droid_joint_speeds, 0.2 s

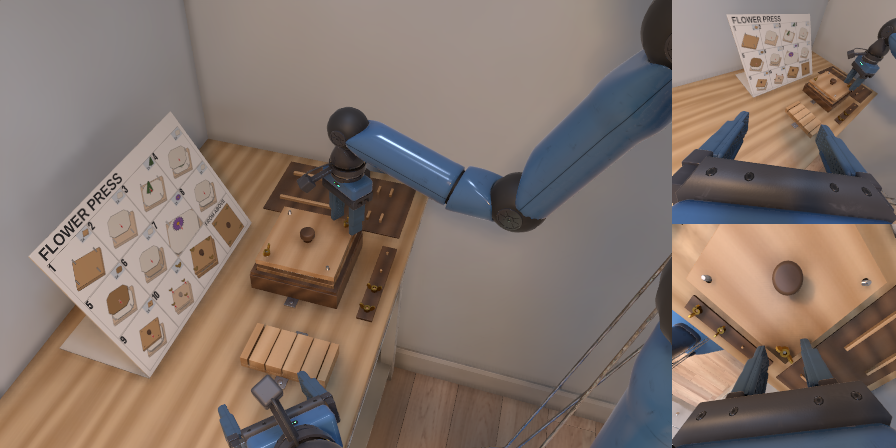R joints 12 17 86 0 -102 111, 531 -312 896, 1 0 -100, 84 -54 0, 46. L joints 26 -7 127 55 -91 125, 472 205 1073, 61 -61 -50, -71 -70 0, 94. Torso joints 759. Base. Camera 265 556 1757, 23 -68 -69, -95 -31 0

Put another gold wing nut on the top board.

[0.02, 0.01, 0.14, 0.00, -0.16, 0.09, 0.51, 0.00, -0.01, 0.01, 0.00, 0.00, 0.00, 0.00, 0.000, 0.000, 0.000, 0.00]
